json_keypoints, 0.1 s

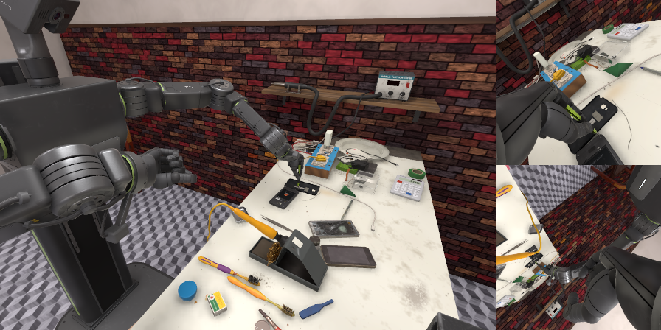R 486 -6 316, 60 76 -24, -79 54 -28, 16, tips 14 20 91, 14 59 92, 5 37 62, -8 34 56, -18 33 50. L 566 477 79, 21 1 -98, -26 -96 -7, 0, tips 17 -29 104, 14 -46 106, 5 -38 53, -8 -34 48, -17 -32 45. Camera 762 -319 558, -40 78 -48, 89 46 0
{"right": {"points": [413.8, -97.1, 344.6, 500.1, -15.2, 321.2, 471.9, 3.9, 311.1], "thumb": [14.0, 19.6, 90.8], "index": [14.2, 58.6, 91.7], "middle": [5.4, 36.7, 62.1], "ring": [-8.3, 33.8, 55.7], "little": [-18.1, 33.2, 50.0]}, "left": {"points": [540.9, 474.9, 196.7, 563.0, 466.9, 78.6, 568.1, 486.1, 79.9], "thumb": [16.9, -29.2, 104.4], "index": [13.7, -45.5, 105.7], "middle": [5.3, -37.7, 52.9], "ring": [-8.0, -34.3, 48.0], "little": [-17.1, -31.5, 45.4]}}

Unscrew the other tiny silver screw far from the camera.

{"right": {"points": [413.1, -97.0, 344.9, 499.3, -15.0, 321.6, 471.3, 4.0, 311.5], "thumb": [14.2, 18.9, 91.2], "index": [14.7, 58.9, 91.7], "middle": [5.5, 36.1, 62.0], "ring": [-8.4, 33.9, 55.4], "little": [-17.6, 33.1, 49.9]}, "left": {"points": [542.8, 484.9, 200.6, 560.9, 469.8, 82.5, 572.2, 486.3, 83.9], "thumb": [16.0, -49.3, 96.2], "index": [17.6, -24.7, 95.8], "ring": [-8.2, -34.4, 47.7], "little": [-16.9, -32.3, 45.1]}}
